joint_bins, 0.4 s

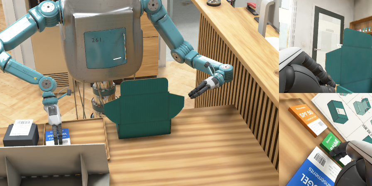R joints 63 64 -93 116 21 -55 81, 446 -286 825, -1 0 -100, 100 -5 -1, 96, tips 15 -24 116, 21 119 116, 4 120 116. L joints 13 29 20 75 109 -83 -41, 452 315 928, 3 -87 -49, -83 25 -50, 0, tips 15 -41 124, 21 -51 126, 4 -50 125. Torso joints 329. Base. Camera 1937 -327 1913, -83 22 -52, 27 96 -1

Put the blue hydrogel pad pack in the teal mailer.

130 130 121 133 122 128 135 255 128 130 129 128 126 129 128 127 128 128 128 128 128 128 128 128 0 128 128 128 128 128 128 128 128 128 128 128 128 128
